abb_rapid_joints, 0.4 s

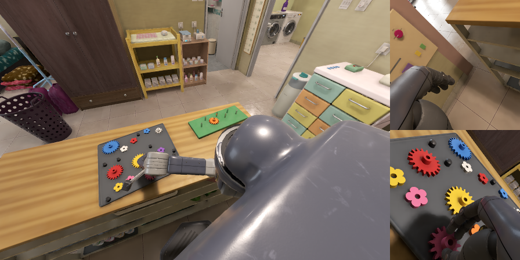R joints 61 26 -97 120 1 -89 46, 413 -123 839, 0 0 -100, 100 -6 0, 20, tips 15 29 125, 24 64 126, 6 65 126, -10 41 66, -21 39 60. L joints 106 5 -61 127 12 -92 -9, 331 411 875, 0 0 -100, -87 -50 0, 96, tips 15 12 123, 21 -106 124, 4 -106 125, -13 -107 122, -28 -104 102. Torso joints 558. Base. Head -50 48. Camera 83 -60 1418, 43 -51 -74, -76 -65 0
T_ROB_R: MoveAbsJ [61.4,26.5,-96.8,119.8,0.7,-88.8,46.3], vmax, fine, tool0;
T_ROB_R: g_MoveTo 20.1;
T_ROB_R: Set_thumb [15.4,29.5,124.9];
T_ROB_R: Set_index [23.6,64.4,125.6];
T_ROB_R: Set_middle [5.9,64.6,125.9];
T_ROB_R: Set_ring [-9.7,40.7,66.4];
T_ROB_R: Set_little [-20.9,38.9,59.6];
T_ROB_L: MoveAbsJ [105.9,4.5,-60.7,126.7,12.1,-92.4,-9.5], vmax, fine, tool0;
T_ROB_L: g_MoveTo 96.0;
T_ROB_L: Set_thumb [15.1,12.0,123.1];
T_ROB_L: Set_index [21.1,-105.7,124.2];
T_ROB_L: Set_middle [4.0,-106.2,125.3];
T_ROB_L: Set_ring [-12.5,-106.9,121.5];
T_ROB_L: Set_little [-28.1,-104.4,102.2];
Set_torso [558.4];
Set_base [0.0,0.0,0.0];
Set_head [-49.6,47.8];

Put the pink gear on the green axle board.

T_ROB_R: MoveAbsJ [63.2,26.2,-98.7,119.1,0.1,-87.4,46.5], vmax, fine, tool0;
T_ROB_R: g_MoveTo 0.0;
T_ROB_R: Set_thumb [15.4,36.6,123.1];
T_ROB_R: Set_index [23.8,59.6,124.9];
T_ROB_R: Set_middle [5.9,59.6,124.3];
T_ROB_R: Set_ring [-9.7,40.7,65.4];
T_ROB_R: Set_little [-20.7,38.8,59.7];
Set_base [0.0,0.1,0.0];
